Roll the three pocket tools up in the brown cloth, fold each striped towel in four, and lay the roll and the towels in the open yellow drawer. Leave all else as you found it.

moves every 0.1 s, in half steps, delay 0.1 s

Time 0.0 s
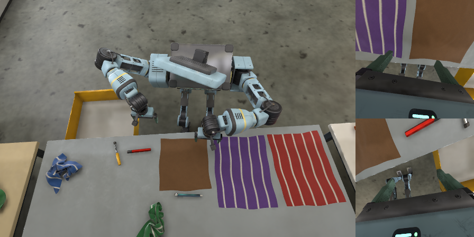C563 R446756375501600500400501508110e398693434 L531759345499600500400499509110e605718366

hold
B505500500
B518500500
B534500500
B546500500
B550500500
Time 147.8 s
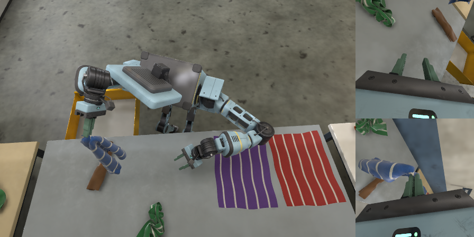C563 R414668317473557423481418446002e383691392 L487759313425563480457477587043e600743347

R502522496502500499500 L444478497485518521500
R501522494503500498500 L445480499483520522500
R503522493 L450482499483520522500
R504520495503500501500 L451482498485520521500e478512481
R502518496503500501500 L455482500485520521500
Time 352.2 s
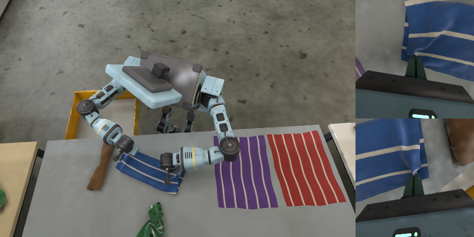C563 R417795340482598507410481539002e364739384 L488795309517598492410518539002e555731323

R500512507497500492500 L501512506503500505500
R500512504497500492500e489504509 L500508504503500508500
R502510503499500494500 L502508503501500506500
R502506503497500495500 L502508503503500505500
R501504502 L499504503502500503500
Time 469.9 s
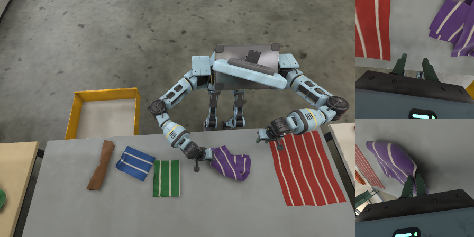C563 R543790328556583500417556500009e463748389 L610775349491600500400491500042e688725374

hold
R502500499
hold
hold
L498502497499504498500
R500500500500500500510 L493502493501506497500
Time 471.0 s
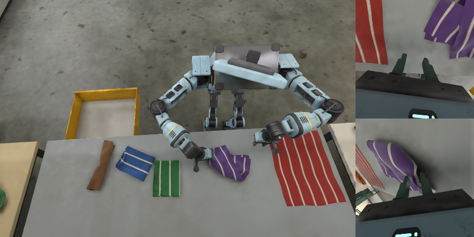C563 R543790328556583500417556500033e463748389 L604776344494600501400494508042e679726370

R485472502502514511506e493472507 L463518457499512494500
R477454505502520515500e489460512 L462522451499512494500
R470442509502524518500 L461522449499512494500
R471452514503526517500 L470520460498510497500e448506488
R476472518505528516500 L481514477499508498500
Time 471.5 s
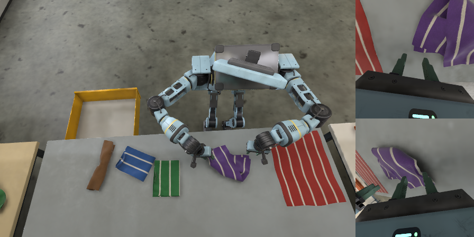C563 R537780329545589492412546515040e460739392 L594782332500600501402500518042e663729365

R480486524507528515500 L489508486
R482492532509528514503 L492508491499502498500
R483494537507528512500 L493506493497502499500
R484494538506528513500 L496506493498504501500
R487496536507528515500 L497504495
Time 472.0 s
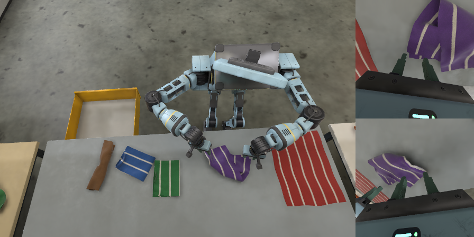C563 R532777337530594487415533541043e457735397 L592784328500600500402500522042e660730364

R490496532509528514500 L498504497500502500500
R490498525507526512500 L497502499500502500500
R492498517506526510500 L497502499500504500500
R496500509504516507500
hold
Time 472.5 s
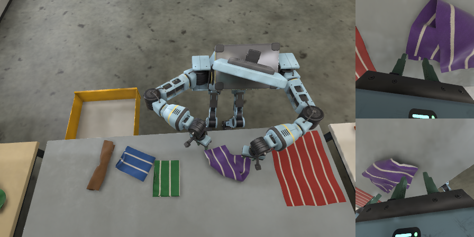C563 R529776344516598487425521563043e457732397 L591785328500600500403500525042e659730364

R500500500501500502500
hold
hold
L499528503500502500500
L496556505500504500500
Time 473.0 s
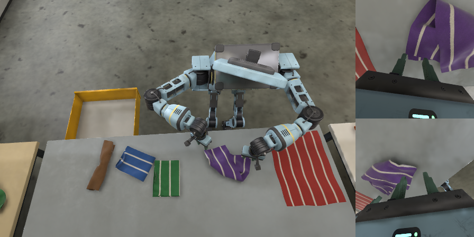C563 R529776344515598487425520563043e458732397 L591785328500600499403500525042e659731364

L496560505500504500500
L497544502
L498530501500502500500
L498520501e497502499
L500514500
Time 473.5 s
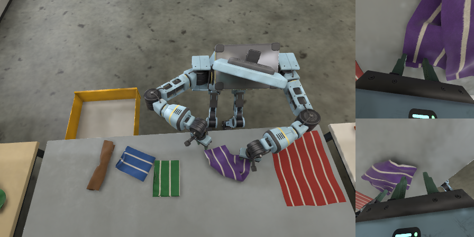C563 R529776344515598487425520563043e458732396 L590798329500600500404500528042e659737363

L500510500500500500497
L500506500
L500506500500500500494
hold
L500506500500500500495
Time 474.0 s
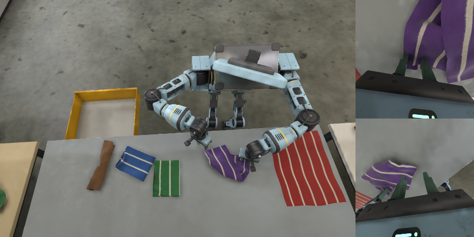C563 R529776344515598487425520563043e458733396 L590799329500600500404500528033e659737363

L498506501
L498506501500500500494
L497506502
L497506502500500500495
L497506502
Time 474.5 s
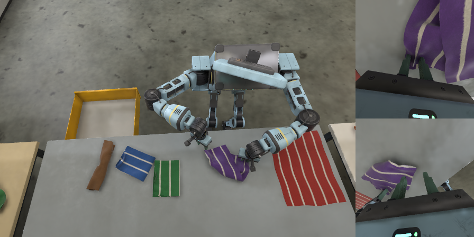C563 R529776344515598487425520563043e458733396 L589799329499600499404500528018e658737363

L497506502503500501494
L494506501
L494506501501500502496
hold
L497506502500500500497
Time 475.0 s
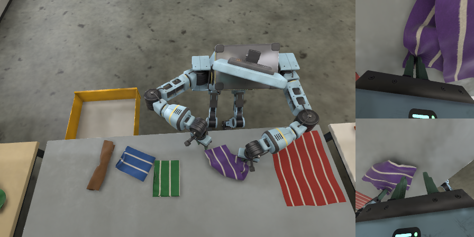C563 R529776344515598487425520563043e458733396 L588799329499600500404499528008e658737363

hold
L497506502
L498506501501500502500
hold
R500500500500502500500
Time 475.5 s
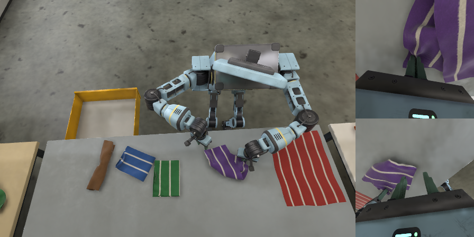C563 R529776344515598487425520563043e458733396 L588799329498600500404498528003e658737363

R503500501503506501500 L500504500501502502500
R513502501505516504500e511486488 L506498501502504503500
R525506503506526506500 L512488500503506505500
R543506504509528506500 L521478499503506505500
R554506506509528506500 L527468497500506504500
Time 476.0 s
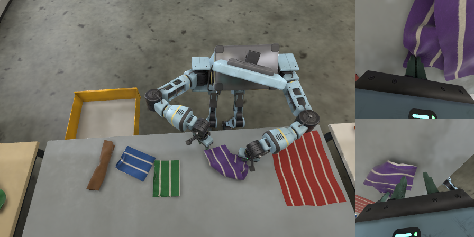C563 R532777345511599489434515574043e462730391 L589797329496600502405496531003e661738364

R559510508509528506500 L531468500500506504500e533480508
R563510506508530505500 L532468499501506506500
R559510503508530505500 L531474497503506505500
R552514503508526505500 L529480498503506505500
R545512500505520504500 L527482497502508503500
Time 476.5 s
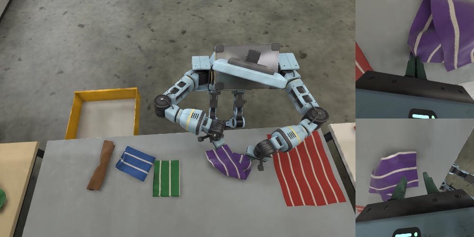C563 R548779346503600495456506589043e476727380 L598789329491600503407491536003e670734366

R542514502504516502500 L528488499502508503500
R539516502504514502500 L528490499502508503500
R537516498504512502500 L527492497502508503500
R528512499503512501500 L519494497502510503500
R519508500504512500500 L513498499502508503500
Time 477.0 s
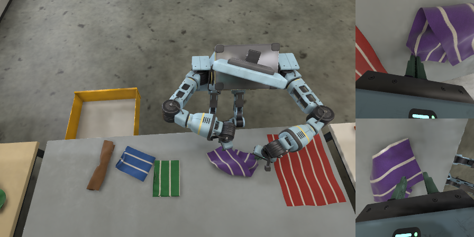C563 R559783346500600498469501595043e485728374 L605786328488599506411487543003e676735367

hold
R503502501 L502500499501502502500
L500500500
hold
hold
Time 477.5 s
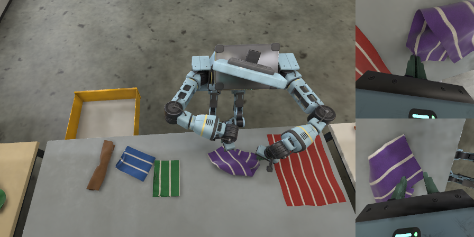C563 R560784347500600500473500596043e487728373 L606786328487599507412485546003e677735368

hold
R515516502500486500500
R533532503500472500500
R541544505498468501500e533514482
R542546507498468501500
R529538505500474500500
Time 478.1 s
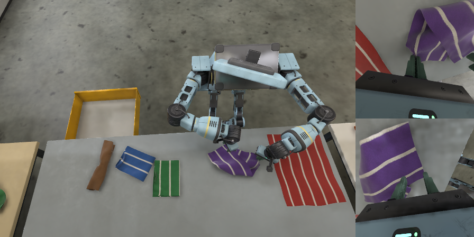C563 R567791348500600500455500589043e493731369 L606786328487599507412485546003e677735368

R513530501500482500500
R503526501500490500500
R500522500
R500516500
R500514500500502500497
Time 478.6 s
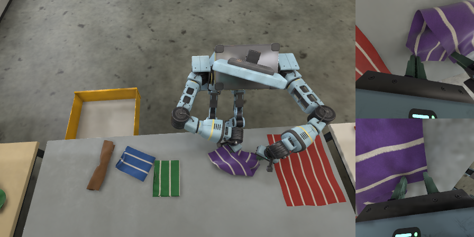C563 R570798348500600500445500583043e495735368 L606786328487599507412485546003e677735368

hold
R500506500500500500494
hold
R500506500503500501491
R501506497
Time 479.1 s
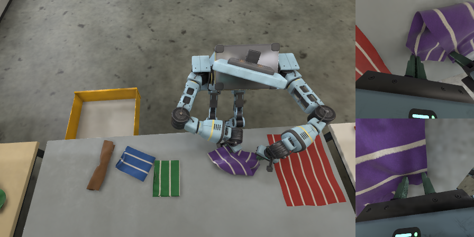C563 R570799348500600499445501584027e495736368 L606786328487599507412485546003e677735368

R502506496501500502496
R504506495
R503506493500500500493
R503506493
R501506494503500501496
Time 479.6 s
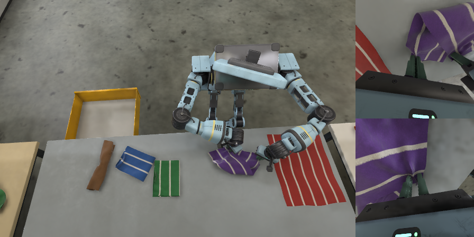C563 R571799346500600499445501584014e496736367 L606786328487599507412485546003e677735368

R503506493
R503506493500500500496
R504506495
R502506496500500500504
R501506497502500499495
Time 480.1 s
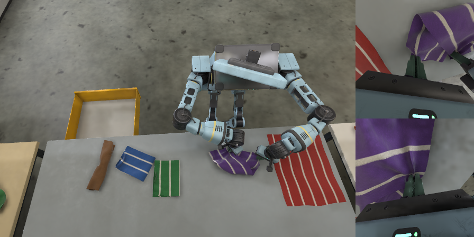C563 R572799345500600499445501584003e497736367 L606786328487599507412485546003e677735368

hold
hold
R500506500
R500506500501500502500
hold
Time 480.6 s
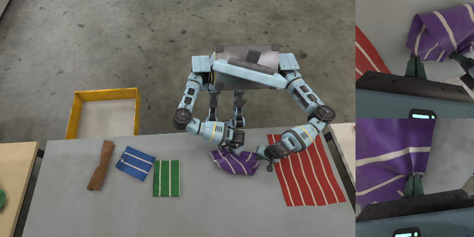C563 R572799345500600500445500584002e498736367 L606786328487599507412485546003e677735368

R499498498500494500500
R497486499500488500500
R494468499500484500500
R494452499500484500500e496472505
R493450497502484499500e494468506
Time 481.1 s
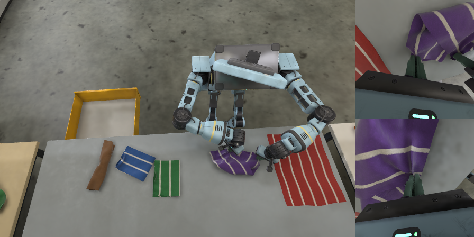C563 R571793345500600500437500577002e497733368 L606786328487599507412485546003e677735368

R493454497502482499500e494476506
R494468499500486500500
hold
hold
R500500500
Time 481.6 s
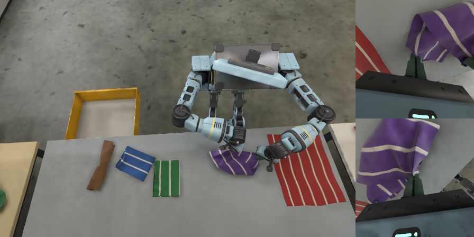C563 R570786344500600500430500571002e496729369 L606786328487599507412485546003e677735368

hold
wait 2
R491488501499490498500 L502486503496512500500
R481474500498480497500 L506472506493522500500
R474460500497476495500 L508462509493526500500
R469456500497476495500 L508458509493528500500
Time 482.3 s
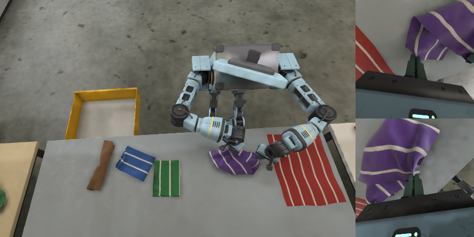C563 R568783344502600499423502564002e492728370 L607782329487599505418487555003e679733368

R465454501497476495500 L509454511493528500500e511472507
R464450499497476495500 L510450512493526500500e511470510
R462446500498476497500 L510446512493526500500e511472510
R463446502500478496500 L510448512494528499500e511478510
R464444499497478495500 L510446512493528500500e508474509
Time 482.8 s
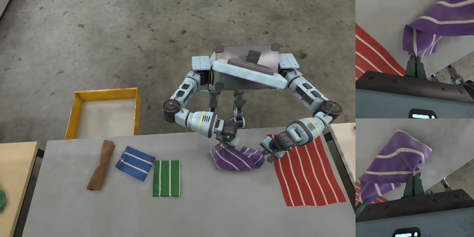C563 R558769344506600497411507546002e482724376 L609769332489599501434492575003e681726371

R464450499497478495500 L509450514493526500500
R465450501497478495500 L507452515494526501500
R467452500499482494500 L507452515495528503500
R467454500500484496500 L508454516496528505500
R467452500500482496500e479486520 L508452516498526504500
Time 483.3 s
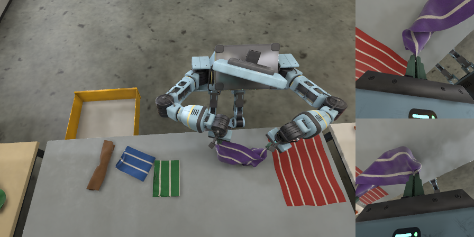C563 R549756344512599497405513528002e475722382 L612755336487599498456496590003e685721373

R465452501499482494500e479488520 L506452517498526504500
R465452501499484494500e481490519 L505452516497526507500
R467454500499484494500e486490516 L505454516497528507500
R468450499499484494500 L506450517496528505500
R472448501500482496500 L506448517496528505500
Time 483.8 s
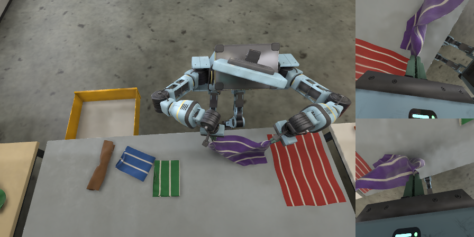C563 R539742344518598498402518512002e470719387 L613742341482598499480498598003e687717376

R475446502500484496500 L503446517496526505500
R482442502500486493500 L505442516499522506500
R484438505500490493500 L505436516501516506500e494472509
R488426510503494493500 L505426516503508505500e490466511
R491420515506496494500 L503420517504502507500e485462510
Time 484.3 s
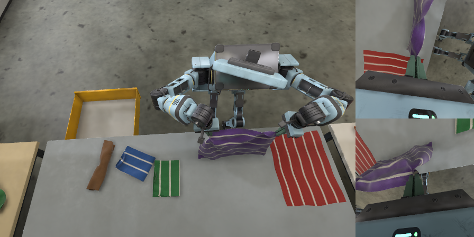C563 R534726345523597501403523500002e472714388 L615726345477597501500499600003e685711378

R495432515506498494500 L502432515504500507500
R497452514504500495500 L502452511506500506500
R496474509502500496500 L501474506
R496488505e498490508 L500488504
R498496504 L500496504
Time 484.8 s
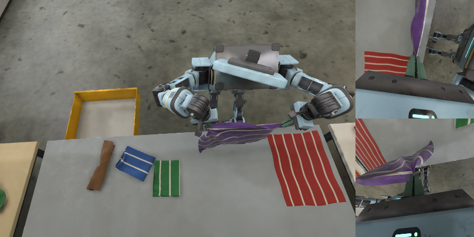C563 R532713348528596505404528500002e474709389 L616713348473596505500495600003e683706379

R499496506 L500496504
hold
R498498501 L501498502
L501500502
hold
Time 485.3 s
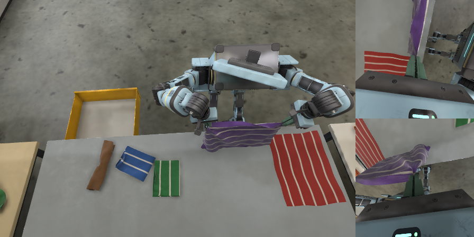C563 R532712349528596505404528500002e474708389 L616712349473596505500495600003e683706379

hold
hold
hold
L500500500
hold
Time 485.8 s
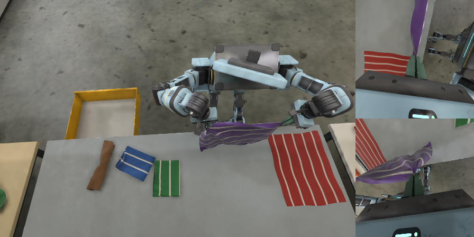C563 R532712349528596505404528500002e474708389 L616712349473596505500495600003e683706379

hold
hold
hold
hold
hold
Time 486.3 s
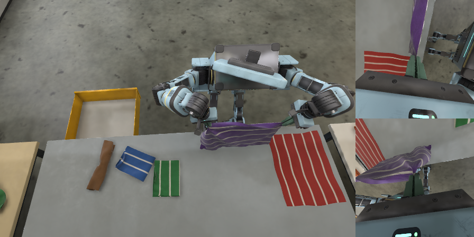C563 R532712349528596505404528500002e474708389 L616712349473596505500495600003e683706379

hold
hold
hold
hold
hold
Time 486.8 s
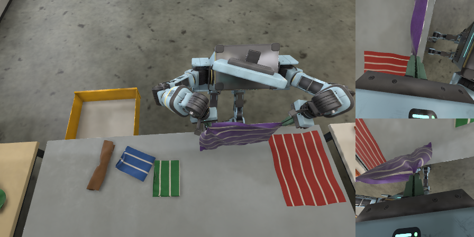C563 R532712349528596505404528500002e474708389 L616712349473596505500495600003e683706379

hold
hold
hold
hold
hold
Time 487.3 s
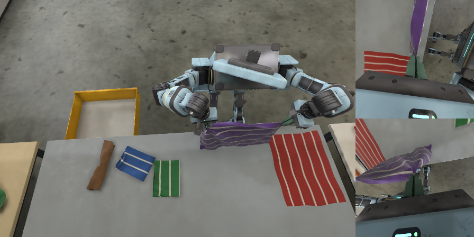C563 R532712349528596505404528500002e474708389 L616712349473596505500495600003e683706379

hold
hold
hold
hold
hold
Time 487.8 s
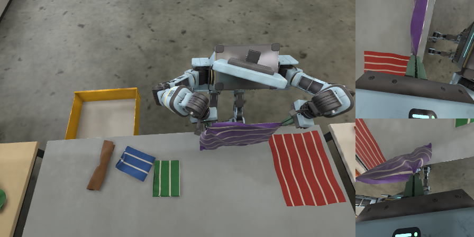C563 R532712349528596505404528500002e474708389 L616712349473596505500495600003e683706379

hold
hold
hold
hold
hold
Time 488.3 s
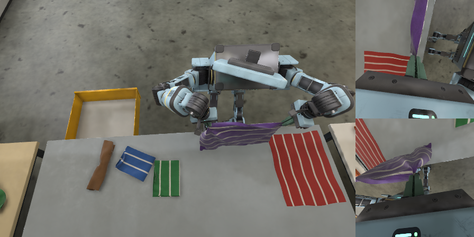C563 R532712349528596505404528500002e474708389 L616712349473596505500495600003e683706379

hold
hold
hold
hold
hold
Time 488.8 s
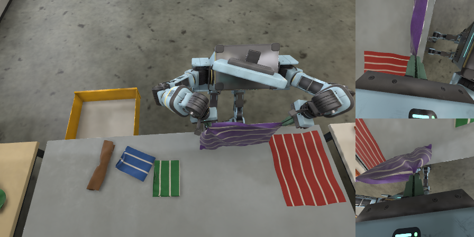C563 R532712349528596505404528500002e474708389 L616712349473596505500495600003e683706379

hold
hold
hold
hold
hold
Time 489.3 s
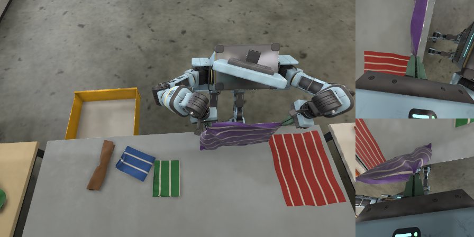C563 R532712349528596505404528500002e474708389 L616712349473596505500495600003e683706379

R500502500 L500502500
R499518503 L499518503
R499536506 L500536504
R496546505 L500546504499500498500
R497546502499500503500 L501546502e519518500
R497540495 L501540494499500498500
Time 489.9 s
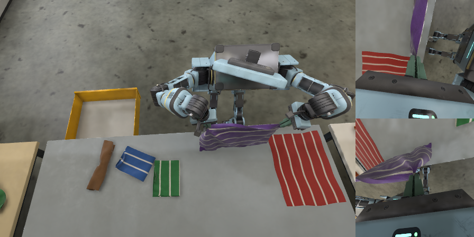C563 R532720350527596505404527500002e469713390 L615720350473596505500495600003e687710379

R498532485499500503500 L500532486498500497500
R498530478498500504500 L501528478498500497500
R499528472495500503500 L500528474496500498500
R498528471495502503500 L501528471496500498500
R497528469495502503500e502504496 L501528468493500497500
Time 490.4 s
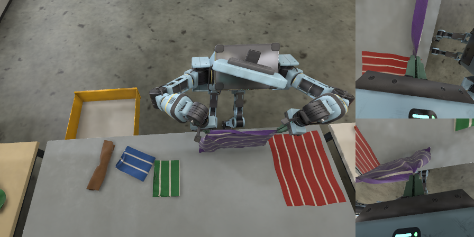C563 R531728345525597502403525500002e469717389 L616728345475597502500498600003e687714377

R498528466494502501500 L502528466493500497500
R498526463492502503500 L501528464493500497500
R499528461493502504500 L501528460493500497500
R498530459493502504500 L502528458493500497500
R498530456492502503500 L502528458493500497500e495506496
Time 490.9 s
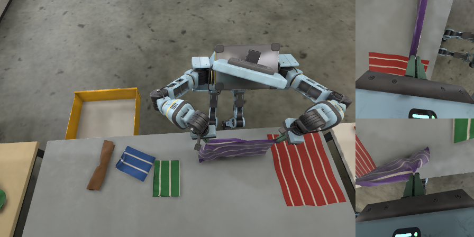C563 R531736335522597497403522500002e471719386 L616736335478597497500503600003e685718375

R498528456494502501500 L502528458493500497500
R498528459495502503500 L502528458493500497500
R498528459493502504500 L501528457492500498500
R498528459493500504500 L502528458492500498500
R498530459492502503500 L501530460493500497500
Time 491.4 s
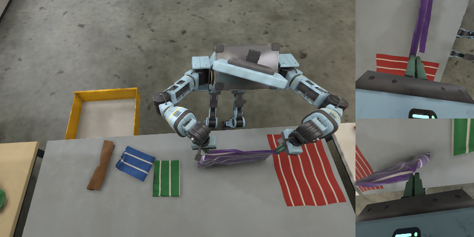C563 R531744323520597491402520500002e474722382 L616744324480597491500510600003e682721373

R498530459492502503500 L502530458492498495500
R497532457492502505500e511504491 L501532457492498495500
R496534455492502505500 L503532456492500495500
R497532454493502504500 L503532456493500497500
R497534457493502504500 L501532457492498498500
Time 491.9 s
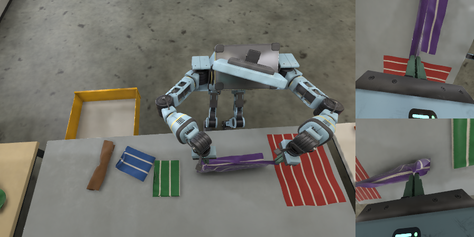C563 R531752312518597484402518500002e478725379 L616752312483597485500516599003e678724370

R497532457492502505500 L504532457491498496500
R496528460492502505500 L503530460492498495500e488508496
R497526464493502504500 L501528464492500495500e484504493
R497524469493502504500 L503522467492500495500
R496520474492502503500 L505518473493498497500
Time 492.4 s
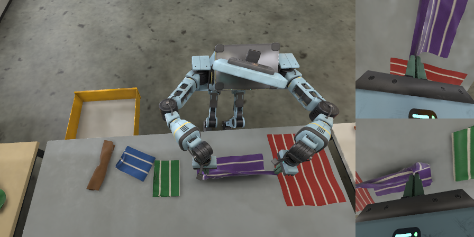C563 R532760301515597478401515500002e482728376 L615760301486597478500522597003e674727368

R497510483 L503510486494498499500
hold
L503498498
hold
hold
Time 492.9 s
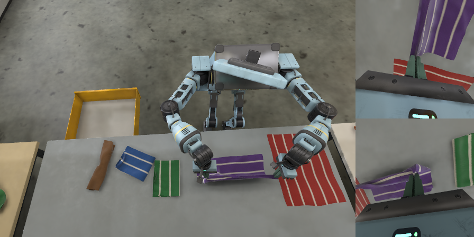C563 R532762298514596475401514499002e482729375 L615762299487596475500525597003e674728368

hold
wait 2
R495512508503498505500 L502510511506498499500
R496524517510496508500 L500524523510494496500
R497536521513496509500 L500536531512494497500
R498540523513494509500e501504502 L500540533512494497500
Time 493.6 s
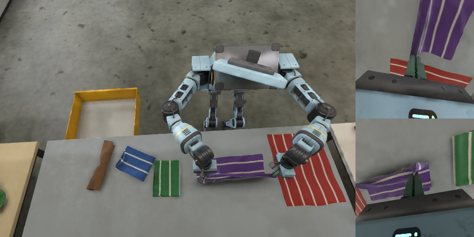C563 R531767301511598481401510497002e483730375 L615767302488597480498520598003e674730367

R498542527511494510500 L498542534512494497500
R498540530511494510500 L499540536512494497500
R498538530511496510500 L499540536512496500500
R500536531511498510500 L500540533512498500500e515512505
R500536533512500511500 L500538533510498501500
